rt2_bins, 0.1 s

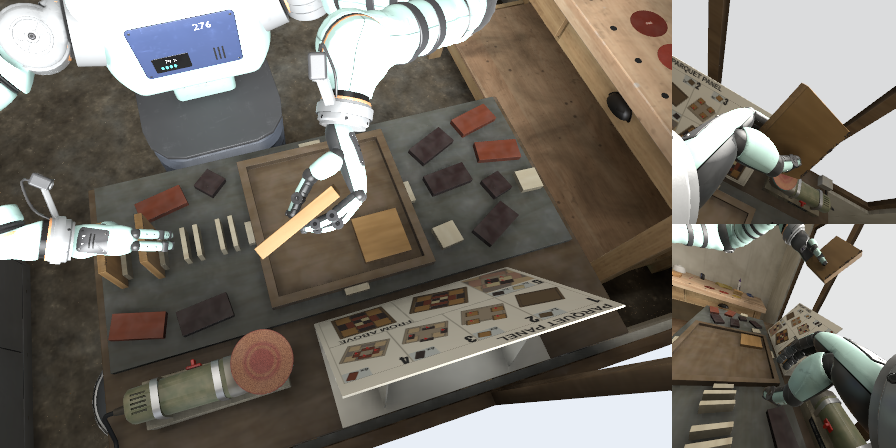R 444 -129 217, -22 47 -86, 55 78 28, 36, tips 13 15 105, 20 63 105, 5 64 105. L 572 86 406, 35 -85 -38, -82 -48 32, 9, tips 13 -25 105, 20 -46 106, 6 -46 105. Base. Camera 779 40 861, -38 16 -91, 32 95 3

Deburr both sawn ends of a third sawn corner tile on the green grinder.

0 112 118 114 112 110 152 140 128 128 128 128 128 128 128 128 128 128 128 128 128 128 128 255 129 128 128 128 128 128 128 128 128 128 128 128
